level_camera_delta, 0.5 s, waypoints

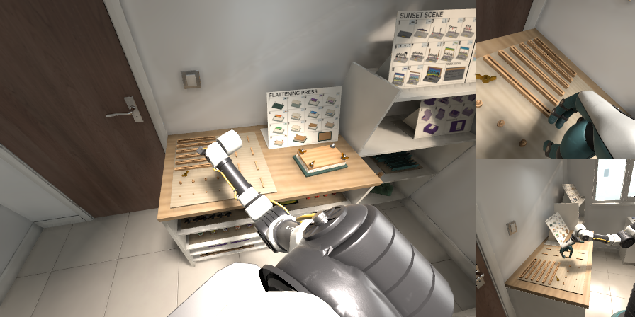R -80 622 560, -2 100 -6, -32 5 94, 26, tips 15 27 124, 24 67 125, 7 68 125, -10 40 66, -22 39 59. Base. Head -40 46. Camera 707, 0 72 69, 100 0 0

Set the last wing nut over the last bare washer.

R331527495508427500500t500500500i500500500m500500499r500500500l500500500 B500500500
